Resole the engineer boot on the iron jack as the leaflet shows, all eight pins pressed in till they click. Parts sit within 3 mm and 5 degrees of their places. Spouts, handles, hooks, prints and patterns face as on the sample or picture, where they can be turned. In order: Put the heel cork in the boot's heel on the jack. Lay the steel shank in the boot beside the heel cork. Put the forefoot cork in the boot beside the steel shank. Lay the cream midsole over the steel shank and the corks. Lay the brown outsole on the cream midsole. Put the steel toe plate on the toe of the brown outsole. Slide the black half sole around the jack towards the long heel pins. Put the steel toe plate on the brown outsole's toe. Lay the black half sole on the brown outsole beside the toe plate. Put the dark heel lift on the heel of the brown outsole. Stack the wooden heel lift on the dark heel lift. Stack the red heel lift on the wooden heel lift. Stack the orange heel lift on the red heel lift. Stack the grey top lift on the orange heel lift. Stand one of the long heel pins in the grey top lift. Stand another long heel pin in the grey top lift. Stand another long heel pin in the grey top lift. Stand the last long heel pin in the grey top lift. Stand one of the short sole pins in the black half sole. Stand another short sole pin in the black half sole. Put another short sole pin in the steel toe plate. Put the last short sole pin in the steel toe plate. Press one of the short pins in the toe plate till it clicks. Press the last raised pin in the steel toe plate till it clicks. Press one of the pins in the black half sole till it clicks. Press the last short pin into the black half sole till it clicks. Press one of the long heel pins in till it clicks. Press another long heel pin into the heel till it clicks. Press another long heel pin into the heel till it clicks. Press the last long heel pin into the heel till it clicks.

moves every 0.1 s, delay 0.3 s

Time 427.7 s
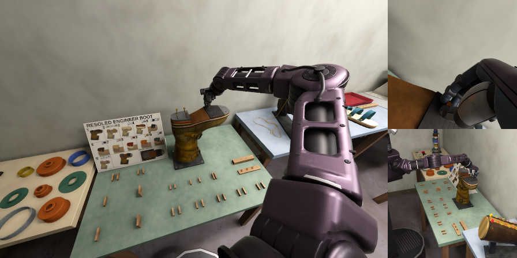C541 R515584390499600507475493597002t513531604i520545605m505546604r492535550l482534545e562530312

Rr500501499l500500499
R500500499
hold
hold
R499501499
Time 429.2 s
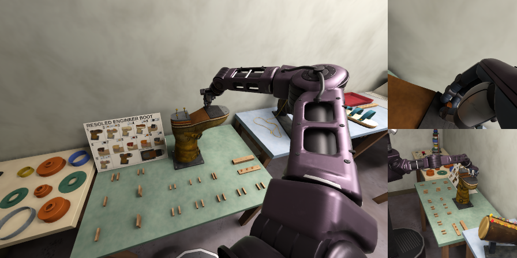C541 R515584390499600507475493597004t512529604i520545605m505547604r492536548l481535543e562530312

Rt500495501
Rt500495501
Rt500495501
R500493499
R500482499t501495501
R503473497t500500501i500503500m500502500r500500501l500499502
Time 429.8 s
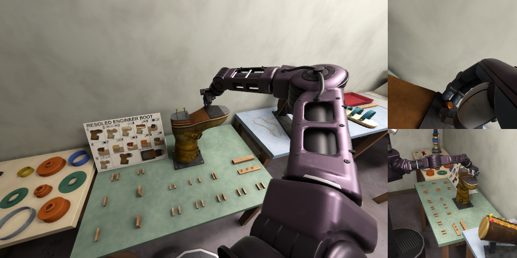C541 R515584390499600507475493597011t512527603i520550605m505551604r492536548l481535543e562530312

R510469495m500502501r500500503l501498503
R523474492t500502500i500504501m500503501r500499504l501498505
R539483489r500499502
R550492487r500498503
R554498487r500498503
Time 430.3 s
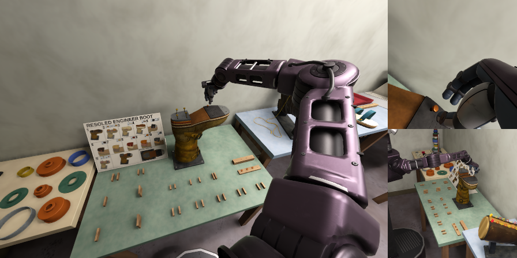C541 R517575389499600507475493597016t513523605i520552605m505552604r492536549l482534545e564527310

R551506486r500499504l500500502
R549516486501500500500r500500502
R544525485
R540534484r500500501
R533541484
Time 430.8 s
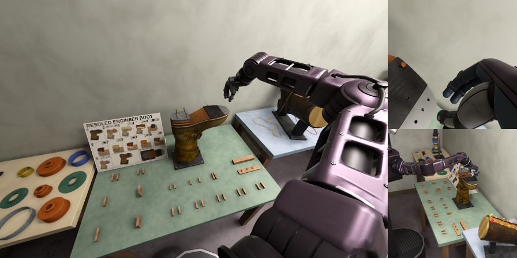C541 R541572383498600507475493597017t513524604i520554606m505554605r492533554l482533549e581535300

R527545483e514547480
R522546483
R521548481
R518548481
R517549481
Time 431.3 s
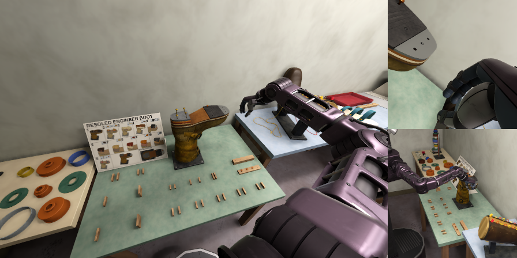C541 R560590375498600508475492596017t513525604i520554606m505554605r492533556l482533550e593559289

R516549480
R515548479e502524476
R515548479
R516549479499500500500
R516548478
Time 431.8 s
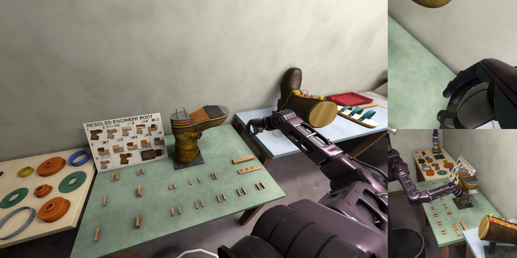C541 R570615366498600508475492597017t513525604i520554606m505554605r492533556l482533550e596579276

R516547478
R514544479
R511537483
R507530489
R503524495
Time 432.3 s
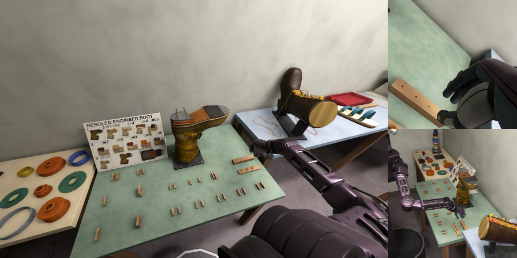C541 R579641355498600507475493597017t513525604i520554606m505554605r492533556l482533550e595590264

R500515499
R499506500
hold
hold
hold
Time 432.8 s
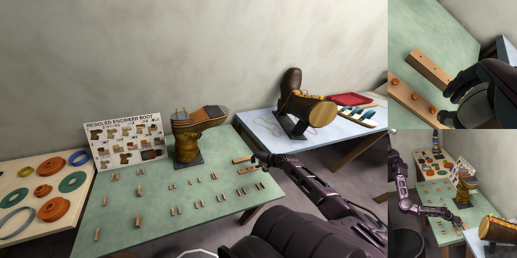C541 R582656350498600507475493597017t513525604i520554606m505554605r492533556l482533550e592596260

hold
hold
R499500501
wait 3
R498509499500500499500
R497519499
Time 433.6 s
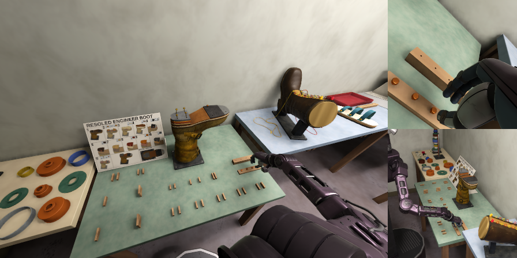C541 R582656350498600507475493597017t513525604i520554606m505554605r492533556l482533550e592596261

R497521500
R498516500
R498508500
hold
hold
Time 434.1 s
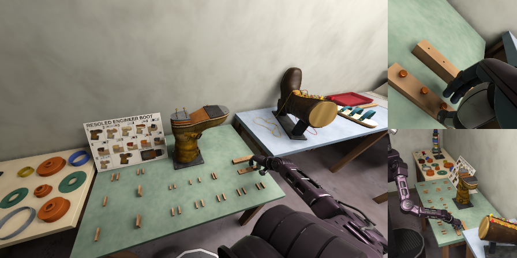C541 R582663350498600507475493597017t513525604i520554606m505554605r492533556l482533550e590599262

hold
Rt500504500i500494500m500495500
hold
Rt500504500i500494499m500495500
Rt500504500m500496500
Rt500504500i500498500
Rt500503499i500498500m500499499r500500499
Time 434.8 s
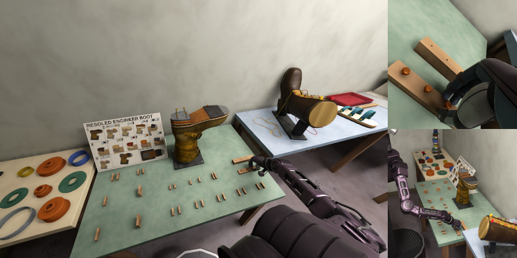C541 R582664350498600507475493597011t513527604i520550606m505551605r492533556l482533550e589600262

Rt500506498i499497499m500498498r500500498l500500498
R499500500r500500497
Rt501507498i500496499m500496499l501500498
Rt501508498r500500497l501500498
hold
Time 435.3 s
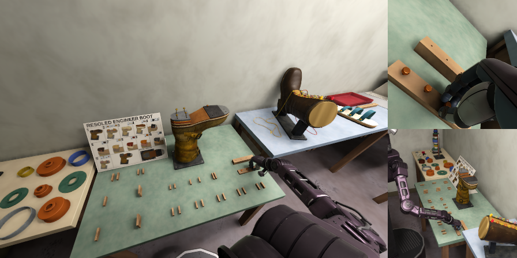C541 R582664350498600507475493597005t513530604i520546605m505548605r492533555l482533550e589600262

Rr500500498l500500498
Rt501508497i499498499r500500498l500500498
R499498500r500500498
R499490500r500500498l500501498
R499480500
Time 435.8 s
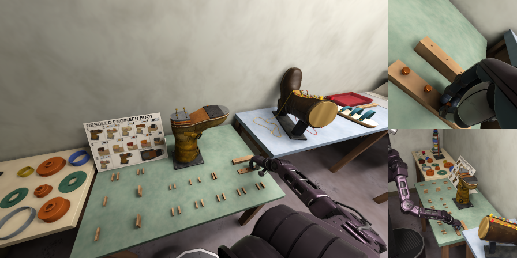C541 R582664350499600507475493597002t513530604i520544605m505547605r492533551l483533546e589600262

R496467501t500506498i499496499m500495498r499501499
R492458501500500501500
R486451502501500502500
R482450502501500503500i499497499r500501499l500501499
R478449502502499504500
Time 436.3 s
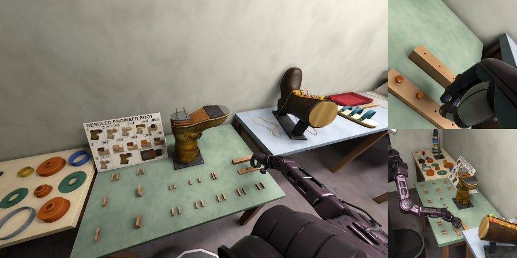C541 R581657350499600507475493597002t513532604i520545605m505547605r492533549l482534544e592596261

R476450501502499504500
R475451501502500504500
R473452502502500504500e504488508
R472453503501499503500
R470454503501499502500
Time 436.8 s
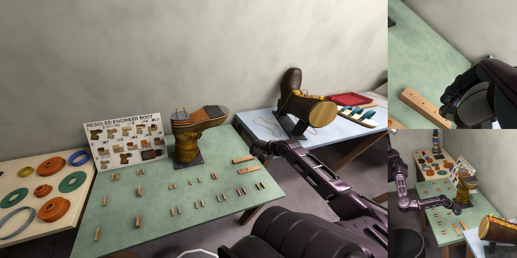C541 R572631351493599510475489596002t513531604i519544605m506547605r492535548l482535543e596590260

R468454504
R467455505500500500500
R466457507498500498500
R464459509498500497500
R462461511498500496500
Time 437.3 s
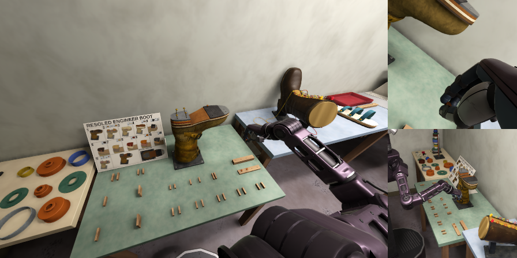C541 R557606353489599512475485596002t513531604i519544605m506547605r492535548l482535543e597583267

R460464513498501496500
R458467517498501496500
R457473521498500497500
R460482525499500498500e470448532
R463491526499500498500e468461528
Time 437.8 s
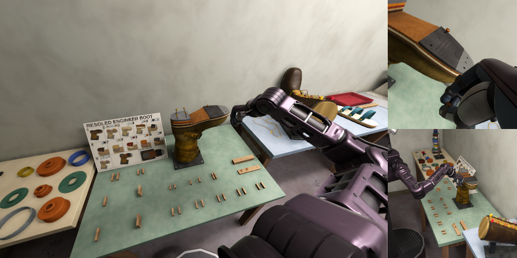C541 R539585358494599509475490596002t513531604i519544605m506547605r492535548l482535543e594562286

R474501520e476478519
R486506512
R495506505
hold
Rt499506499r500501499
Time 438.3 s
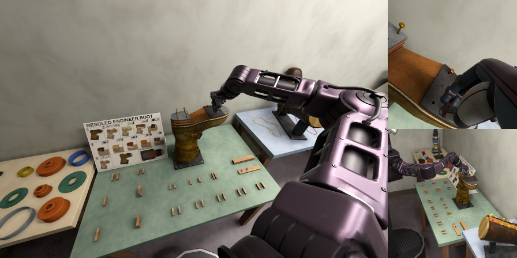C541 R521578369499600506475494597002t513531604i519544605m506547605r492535548l482535543e581538302

hold
hold
R499503499
R499507499t500505498i500498499m499497498r500500501
R499509499t500504499i500499500m499497499r500500502l500500501
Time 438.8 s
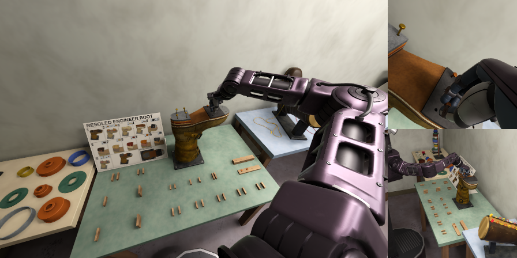C541 R520580371499600506475494597002t513530604i519544605m506546605r492535547l482535543e579537303

R499508499t500503499m500498499r500500503l500499502
R499505499l500499503
Rr500499502
Rt500502499i500500499r500499502
Rm500498500l501500501
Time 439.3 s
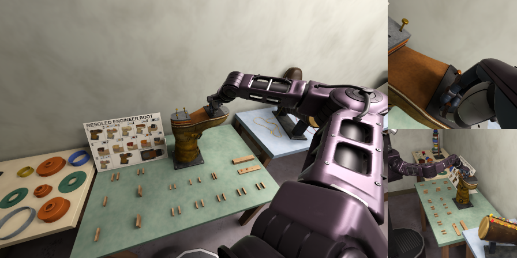C541 R519583371499600506475494597002t513530604i520544605m505546605r492535549l482535544e579538303

Rm500499500r500500502l501500502
Rt500506499i500498500m499497499r500500501l501500501
Rt501509498i499497500m499496498r500500499l500500499
R499500498r500500498
Ri499497499m500495498r500500498l500500498
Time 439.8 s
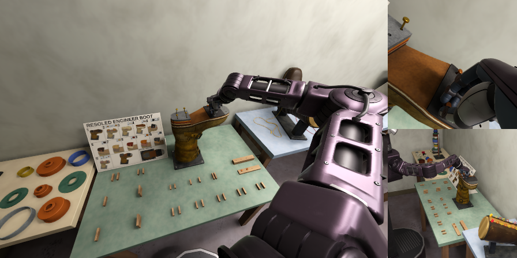C541 R519583371499600506475494597003t513530604i520545605m506547605r492534552l482534547e579538303

Rt500504499m500496499r500500498
Rt499502499i500498499m500497499r500501499
Ri500499500
Rt499502499m500498499r500500501l500500501
R499501499t499502499i500501500r500499502l500500502
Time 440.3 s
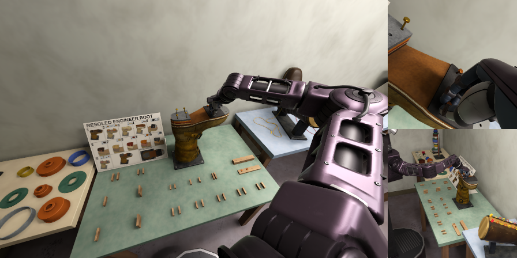C541 R519583371499600506475494597001t513531604i520544605m505546605r492534550l482534545e579538303

R499503499r500499503
R499504499t500502500m500499500l500499502
Rt500504500i500499500
Rt500507498i499497499m500497498
Rt500505498m500497498r500501499l500501499
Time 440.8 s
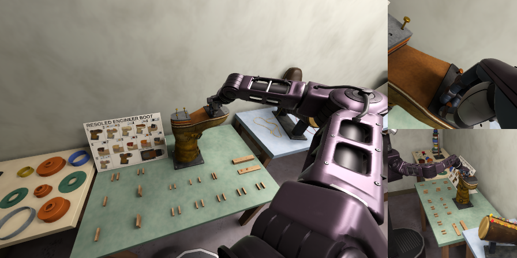C541 R519584371499600506475494597003t513530604i520544605m505546605r492534551l482534547e579538303

Rt500504499i500498500m500497499
R499500500t500503499i500499500m500498500
hold
Ri500500499
Rr500499500
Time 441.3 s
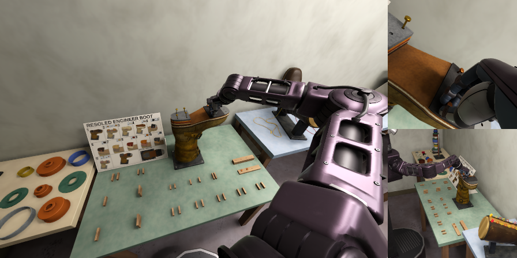C541 R519584371499600506475493597002t513530604i520544605m505546605r492535552l482534547e579538303

hold
hold
hold
hold
hold
